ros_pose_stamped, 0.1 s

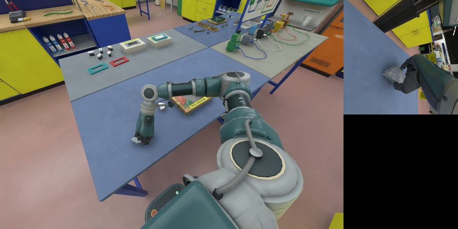R 389 -81 22, 19 40 -90, -91 42 0, 24, tips 15 19 124, 15 72 125, 6 44 70, -10 40 63, -21 39 56. Base. Camera 112 -48 545, 48 -35 -81, -59 -81 0
pose: {position: {x: 0.3887, y: -0.0815, z: 0.0221}, orientation: {x: -0.524, y: 0.821, z: 0.121, w: 0.192}}
gripper: {position: 0.0236}
thumb: {thumb_x: 0.0154, thumb_y: 0.0194, thumb_z: 0.1243}
index: {index_x: 0.0155, index_y: 0.0723, index_z: 0.1251}
middle: {middle_x: 0.0064, middle_y: 0.0436, middle_z: 0.0704}
ring: {ring_x: -0.0097, ring_y: 0.0400, ring_z: 0.0625}
little: {little_x: -0.0206, little_y: 0.0391, little_z: 0.0560}
base: {forward: 0.0000, left: 0.0000, turn_left: 0.000}

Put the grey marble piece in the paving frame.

pose: {position: {x: 0.3904, y: -0.0903, z: 0.0336}, orientation: {x: -0.517, y: 0.825, z: 0.116, w: 0.194}}
gripper: {position: 0.0090}
thumb: {thumb_x: 0.0162, thumb_y: 0.0336, thumb_z: 0.1216}
index: {index_x: 0.0170, index_y: 0.0582, index_z: 0.1218}
middle: {middle_x: 0.0064, middle_y: 0.0436, middle_z: 0.0675}
ring: {ring_x: -0.0097, ring_y: 0.0400, ring_z: 0.0595}
little: {little_x: -0.0199, little_y: 0.0391, little_z: 0.0546}
base: {forward: 0.0000, left: -0.0001, turn_left: 0.000}
